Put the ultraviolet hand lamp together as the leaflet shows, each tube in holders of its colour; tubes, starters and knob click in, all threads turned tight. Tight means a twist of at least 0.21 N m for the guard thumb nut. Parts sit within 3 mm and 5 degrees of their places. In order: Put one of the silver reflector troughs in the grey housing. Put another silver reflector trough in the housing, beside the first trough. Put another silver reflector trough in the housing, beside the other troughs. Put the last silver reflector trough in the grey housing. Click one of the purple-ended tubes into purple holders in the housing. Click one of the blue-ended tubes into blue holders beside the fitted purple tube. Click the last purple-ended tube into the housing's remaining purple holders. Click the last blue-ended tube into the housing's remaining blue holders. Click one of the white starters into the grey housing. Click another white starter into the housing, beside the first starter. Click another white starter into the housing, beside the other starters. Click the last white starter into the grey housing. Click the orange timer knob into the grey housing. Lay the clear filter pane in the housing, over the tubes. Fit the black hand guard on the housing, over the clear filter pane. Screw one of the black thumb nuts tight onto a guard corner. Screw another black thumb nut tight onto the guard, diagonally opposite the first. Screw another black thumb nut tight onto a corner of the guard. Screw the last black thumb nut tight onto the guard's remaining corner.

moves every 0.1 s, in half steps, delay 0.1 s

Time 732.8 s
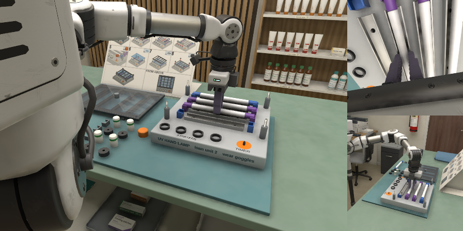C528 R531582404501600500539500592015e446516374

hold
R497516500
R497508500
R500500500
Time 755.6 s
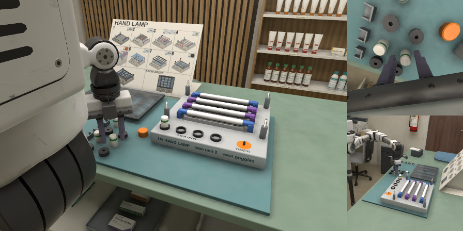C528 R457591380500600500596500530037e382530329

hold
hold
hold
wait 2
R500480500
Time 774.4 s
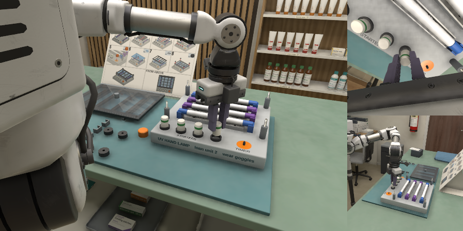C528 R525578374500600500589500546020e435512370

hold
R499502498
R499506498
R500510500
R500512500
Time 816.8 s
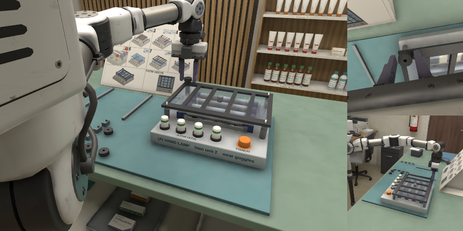C528 R511573444500600500597500474035e453523376

R499500498500384500500
R498500501500382500500
R498500501500382500500
R499500498500382500500
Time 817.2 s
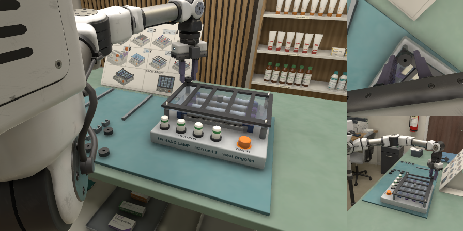C528 R511573445500600500585500553035e453522376

R499500498500380500500
R500500500500380500500
R500500500500382500500
R500500500500382500500
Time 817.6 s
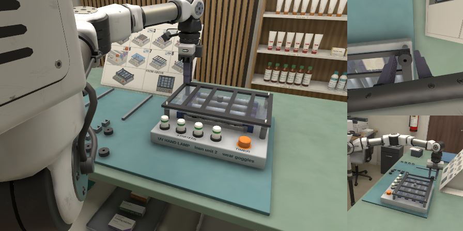C528 R511573444500600500516500599035e452521376

R499500498500382500500
R500500497500382500500
R500500497500382500500
R502500499500380500500
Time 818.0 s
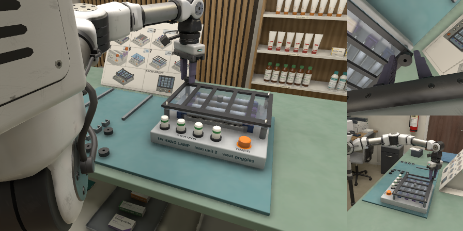C528 R511573444500600500437501578035e452519376

R500500500500380500500
R501500502500382500500
R500500500500382500500
R502500499500382500500
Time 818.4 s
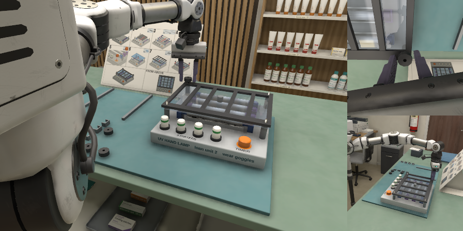C528 R511573444501600500400501505035e452518375

R502500499500382500500
R503500500500382500500
R501500502500380500500
R501500502500380500500
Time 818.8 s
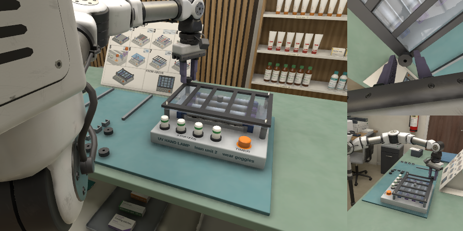C528 R512573444501600500430500428035e453516375

R500498500500382500500
R500500500498382501500
R501500502500382500500
R501500502500406500493
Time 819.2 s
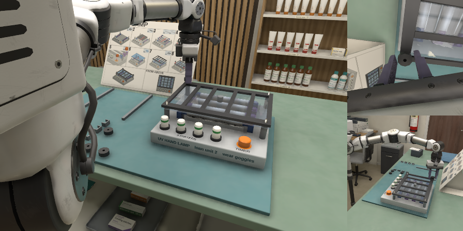C528 R511573444500600500508500400035e453514374

R500500500500452500500
R500500500
hold
R500500500500500500493
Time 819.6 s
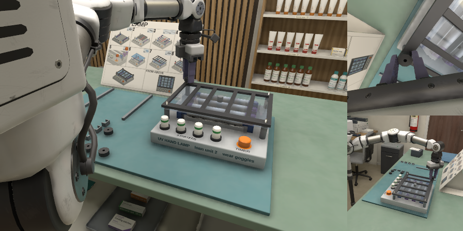C528 R512573444500600500538500408028e454513374

hold
R499500498500500500493
hold
R499500498500526500500
R499500498500570500500
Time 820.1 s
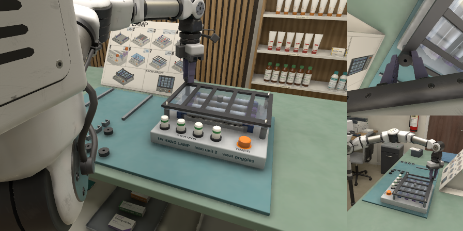C528 R512573444500600500537500407027e454513374

R499500498500604500500
R499500498500618500500
R499500498500620500500
R499500498500618500500
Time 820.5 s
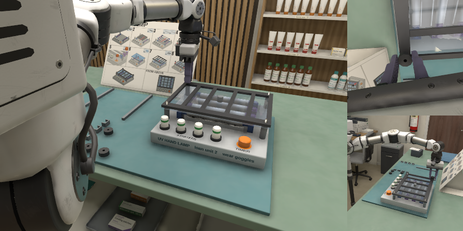C528 R512573444500600500466500406027e453515375

R499500498500618500500
R497500500500618500500
R497500500500620500500
R498500501500620500500
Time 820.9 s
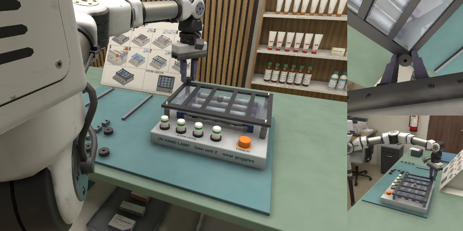C528 R511573444500600500407500462027e453517375

R498500501500618500500
R498500501500618500500
R498500501500618500500
R498500501500618500500
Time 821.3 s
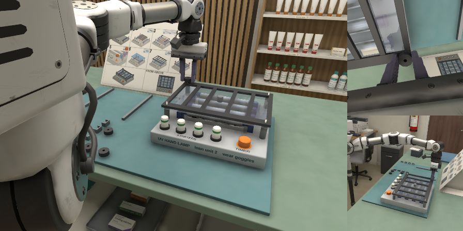C528 R511573444500600500416500554027e452519375

R500500503500620500500
R500500503500620500500
R501500502502618499500
R501500502500618500500
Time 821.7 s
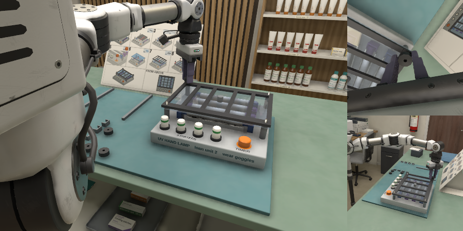C528 R511573444500600500474500597027e452520376

R501500502500620500500
R501500502500620500500
R501500502500618500500
R503500500500618500500
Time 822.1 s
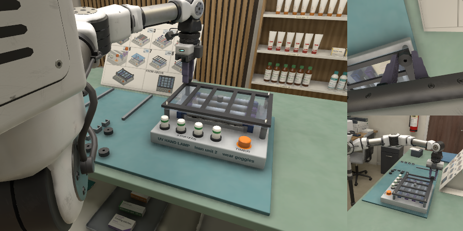C528 R511573444500600500555500583027e452521376

R503500500500618500500
R503500500500620500500
R502500499500620500500
R502500499500618500500
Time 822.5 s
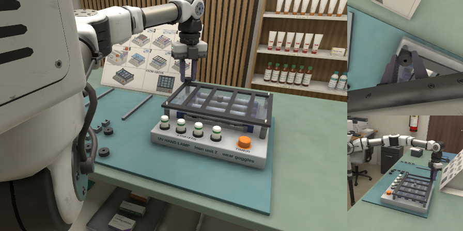C528 R511573445500600500599500514027e452522376

R502500499500594500500
R502500499500550500500
hold
hold
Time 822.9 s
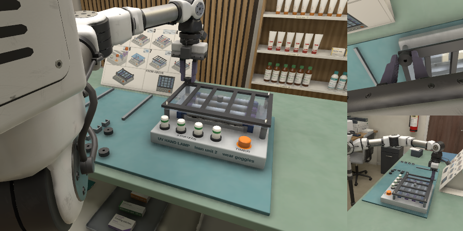C528 R511573445500600500592500462027e453523376

hold
R500500500500500500510
R500500500500500500508
hold
hold
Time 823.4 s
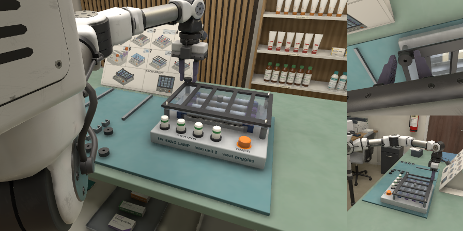C528 R512573444500600500592500461037e453523376

R499500498500474500500
R499500498500430500500
R498498501500396500500
R498498501499382498500
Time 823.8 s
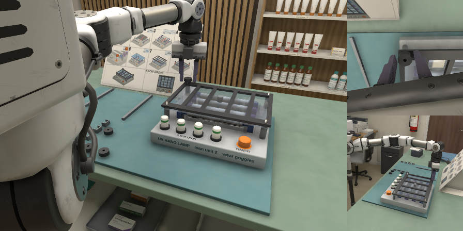C528 R511573444500600500600500492035e452523376

R500500500499380498500
R499502498500382500500
R499500498500382500500
R499500498500382500500
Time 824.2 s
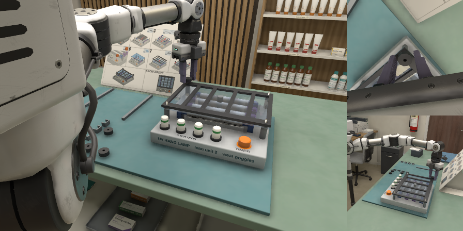C528 R511573444500600500572500569035e452522376

R500500500500382500500
R500500500500382500500
R500500500500380500500
R499500498500380500500
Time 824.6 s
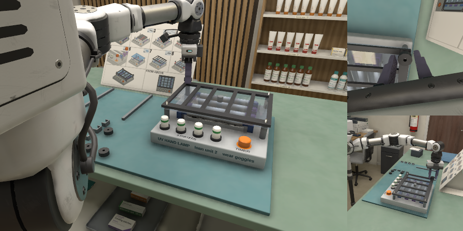C528 R511573444500600500496500600035e452520376

R499500498500382500500
R500500500500382500500
R502500499500382500500
R502500499500382500500
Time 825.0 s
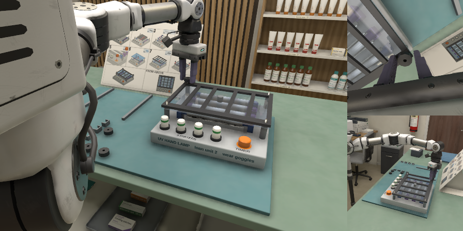C528 R511573444500600500423500563035e452519375

R502498499500382500500
R500498500500380500500
R500500500500380500500
R501500502500382500500
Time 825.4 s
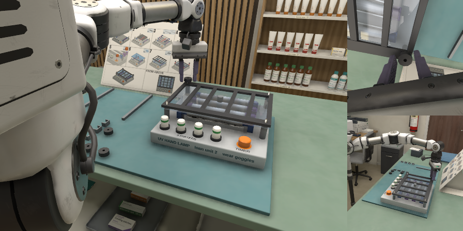C528 R511573444500600500401500484035e452517375

R503500500500382500500
R503500500500382500500e502496499
R500500500500382500500
R500500500500382500500
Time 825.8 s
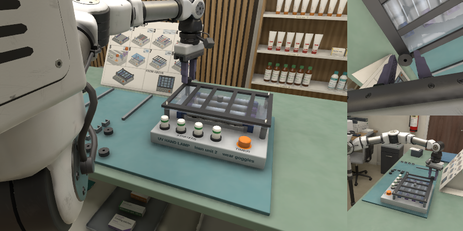C528 R512573444500600500446500416035e453516375

R501500502500380500500
R501500502500380500500
R501500502500406500493
R500500500500452500500
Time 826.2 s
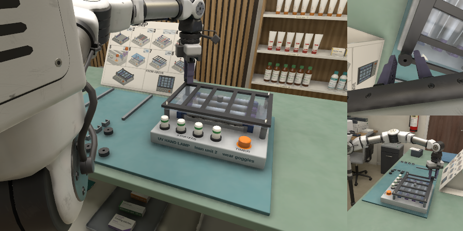C528 R512573444500600500527500404035e453514375

hold
hold
R500500500500500500493
hold
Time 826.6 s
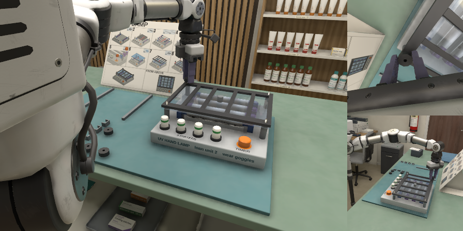C528 R512573444500600500538500408028e454514374

R500500500500500500493
hold
R500500500500526500500
R500500497500572500500
R500500497500606500500
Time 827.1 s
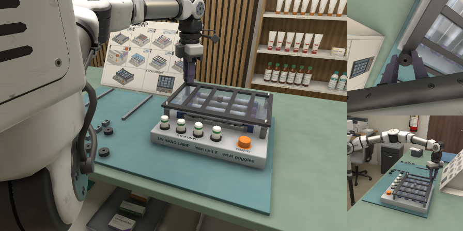C528 R512573444500600500527500404027e454514374

R499500498500616500500
R499500498500618500500
R499500498500618500500
R499500498500618500500
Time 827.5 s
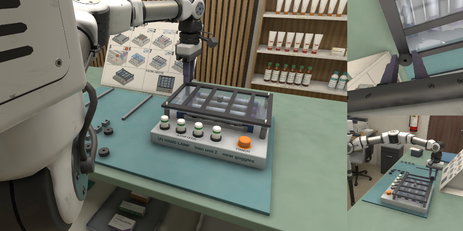C528 R512573444501600500447500415027e453516375

R499500498500618500500
R497500500500620500500
R498500501500620500500
R498500501500618500500
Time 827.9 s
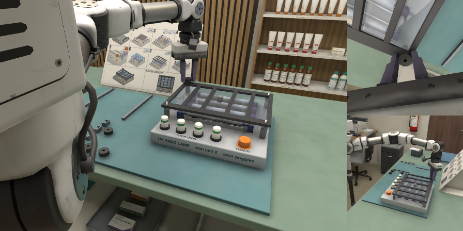C528 R511573444501600500401500484027e452517375

R498500501500618500500
R498500501500618500500
R498500501500620500500
R500500503500620500500
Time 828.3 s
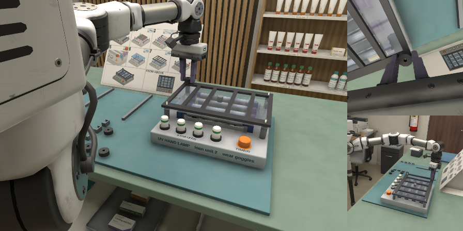C528 R511573444500600499422501563027e452519375

R500498503502618499500
R501498502502618499500
R501498502500618500500
R501498502500620500500
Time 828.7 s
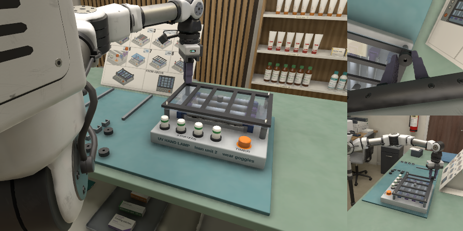C528 R511573444500600499495501600027e452520376

R501498502500620500500
R501498502500618500500
R501498502500618500500
R503498500500618500500
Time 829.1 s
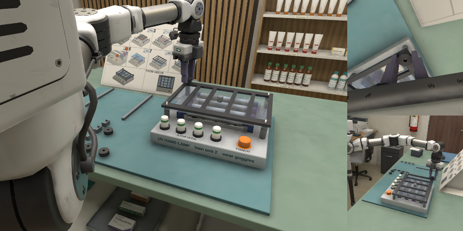C528 R511573444500600500571500570027e452522376

R503498500500620500500
R502498499500620500500
R502498499499618498500
R502498499499594498500
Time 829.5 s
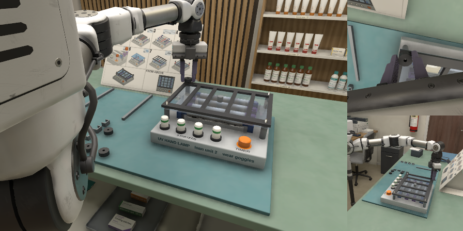C528 R511573445500600500600500493027e453522376

R502498499500548500500
R502498499500514500500
hold
hold
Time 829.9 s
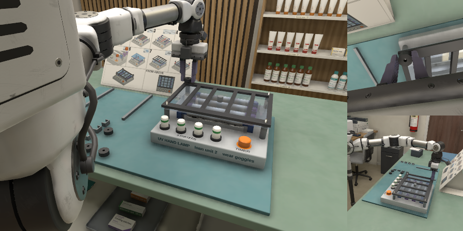C528 R511573444500600500592500462027e453523376

R500498500500500500510
R500498500500500500508
hold
hold
R500502500500474500500
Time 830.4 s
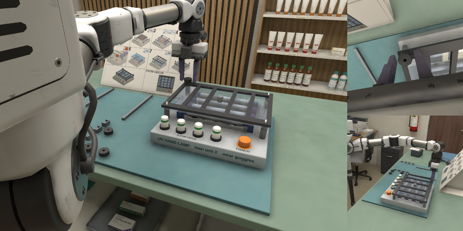C528 R512572444500600500592500461035e453523376

R499502498500430500500
R499500498500396500500
R497498500500384500500
R498500501500382500500
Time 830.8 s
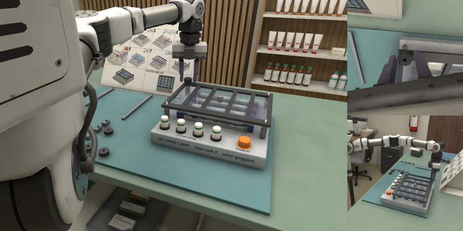C528 R511573444500600500600500502035e453522376

R498500501500382500500
R500500500500382500500
R499500498500380500500
R499500498500380500500
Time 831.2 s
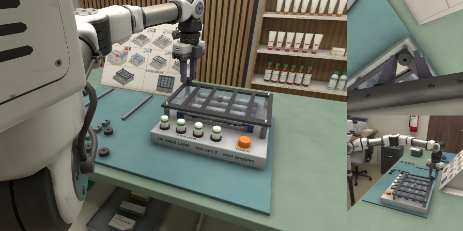C528 R511573444500600499565500576035e453521376

R499500498500382500500
R500500500500382500500
R500500500500382500500
R502500499500382500500
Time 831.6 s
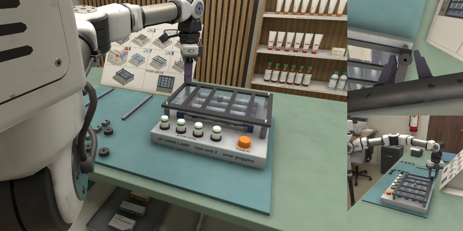C528 R511573444500600499486501599035e452520376

R500500497500382500500
R499500498500380500500
R500500500500380500500
R503500500500382500500
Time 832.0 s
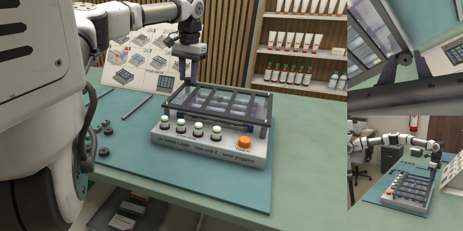C528 R511573444501600499411501546035e452518375

R503500500500382500500
R500500500500382500500
R500500500500382500500
R500500500500382500500
